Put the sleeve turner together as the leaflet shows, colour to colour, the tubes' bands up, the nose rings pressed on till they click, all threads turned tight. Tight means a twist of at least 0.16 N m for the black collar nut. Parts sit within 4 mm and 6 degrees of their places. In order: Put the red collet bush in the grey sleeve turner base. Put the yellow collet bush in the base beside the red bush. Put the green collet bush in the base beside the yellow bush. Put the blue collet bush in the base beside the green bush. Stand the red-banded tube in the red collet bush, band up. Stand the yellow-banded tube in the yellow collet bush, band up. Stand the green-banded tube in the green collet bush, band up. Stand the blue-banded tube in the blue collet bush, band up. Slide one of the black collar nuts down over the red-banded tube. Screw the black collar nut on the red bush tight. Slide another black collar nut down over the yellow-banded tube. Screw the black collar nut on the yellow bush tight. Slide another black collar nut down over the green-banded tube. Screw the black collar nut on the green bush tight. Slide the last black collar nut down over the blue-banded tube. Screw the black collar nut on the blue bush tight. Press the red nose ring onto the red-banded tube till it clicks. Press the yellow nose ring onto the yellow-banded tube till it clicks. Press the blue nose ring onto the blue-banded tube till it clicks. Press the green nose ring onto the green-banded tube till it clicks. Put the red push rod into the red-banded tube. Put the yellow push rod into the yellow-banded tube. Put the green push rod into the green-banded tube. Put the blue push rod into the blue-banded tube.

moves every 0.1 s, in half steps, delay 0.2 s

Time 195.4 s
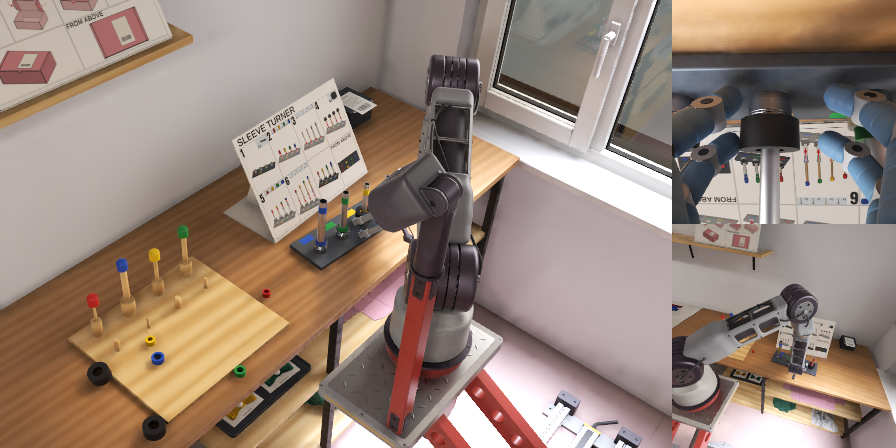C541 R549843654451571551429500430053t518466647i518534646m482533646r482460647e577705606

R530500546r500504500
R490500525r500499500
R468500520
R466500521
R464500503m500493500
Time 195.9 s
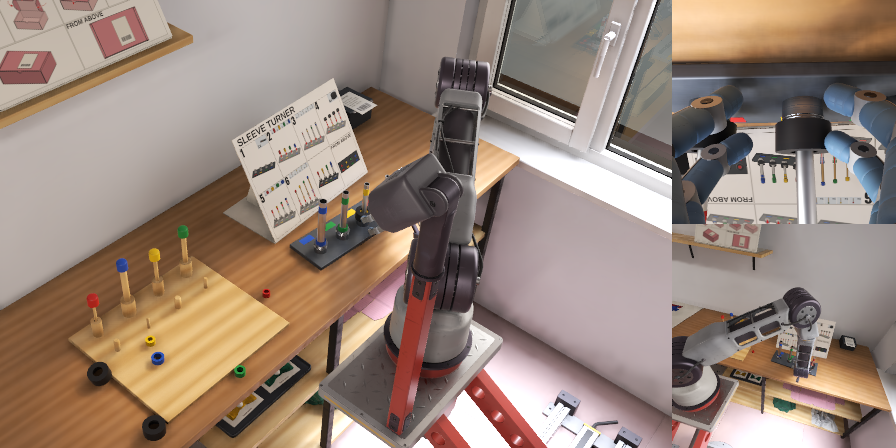C541 R554843658450571550429500429053t518466647i518534646m482538646r482468646e581706606

R466500477m500491500
R483500465
R506500466m500499500
R516502463m500502500
R517502467r500508500
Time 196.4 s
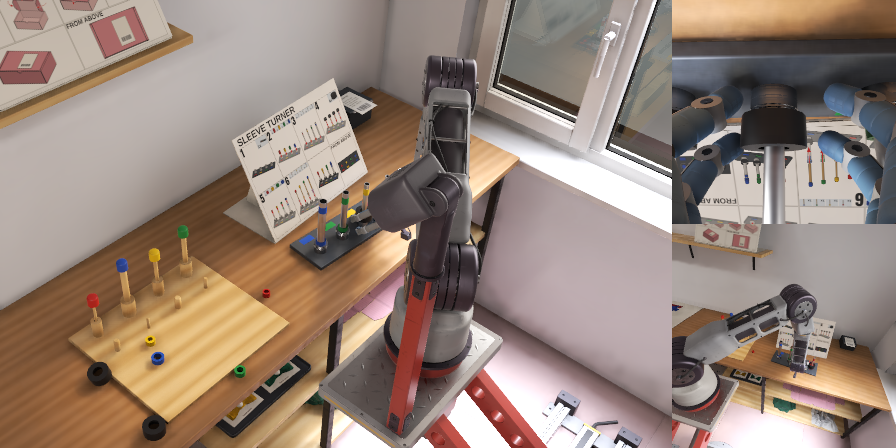C541 R547843657451571551429501430053t518466647i518534646m482532647r482461647e575706606

R534500504r500509499
R551500541r500510499
R532500546r500504499
R490500527r500499500
R468500520
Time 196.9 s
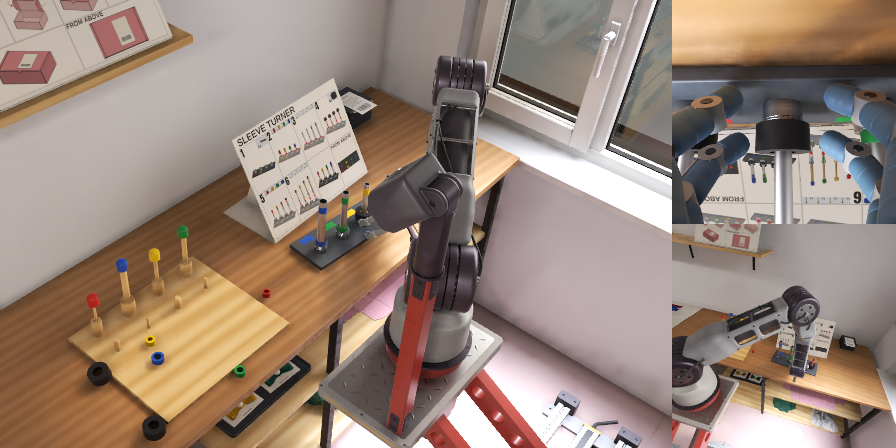C541 R554843655451571551429500430053t518466647i518534646m482534647r482467646e582706606

R466500521m500495500
R464500503m500493500
R464500478m500491499
R483500465
R508500465m500499500
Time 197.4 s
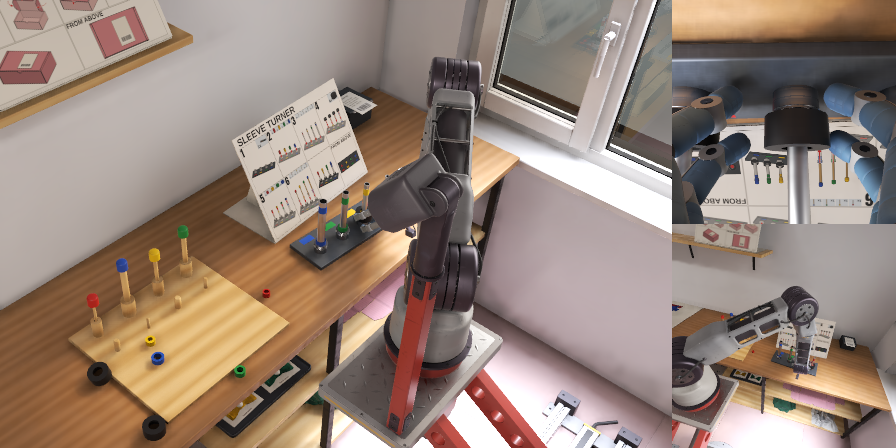C541 R549843660450571550429500429053t518466647i518534646m482537647r482467646e577707607

R516502463m500502501
R517502467r500508500
R534500504r500509499
R552500543m500501500r500510499
R530500546r500504500
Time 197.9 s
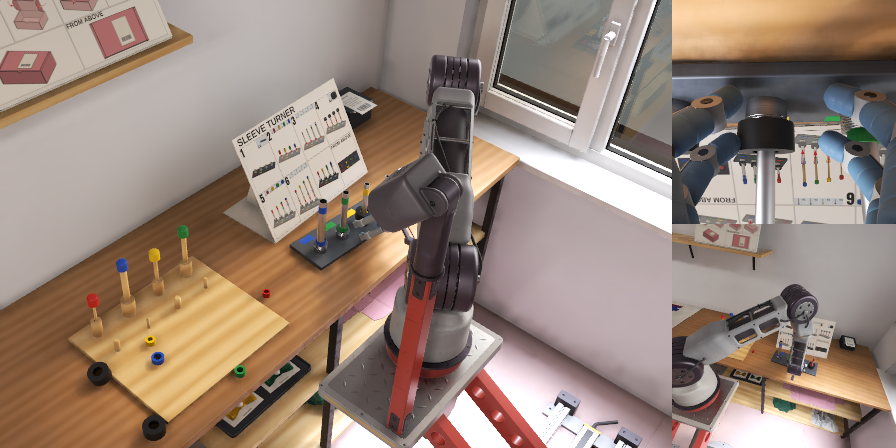C541 R549843652451571551429501430053t518466647i518534646m482533647r482461647e578705606

R490500525r500499501
R467500518r500497500
R466500523m500495499r500498500
R464500503m500493499
R464500478m500492499
